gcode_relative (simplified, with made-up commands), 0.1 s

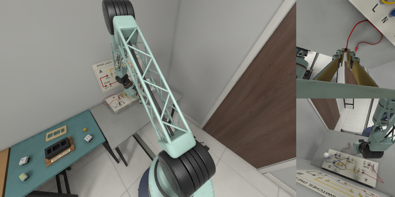R 623 -274 881, -43 -34 -84, 47 -88 11, 11. Base. Camera 42 156 1631, 55 -47 -69, -65 -76 0

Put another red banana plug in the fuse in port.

G91 G1 X8.1 Y6.2 Z8.1 A1.5 B-4.8 C-3.0 S0.0
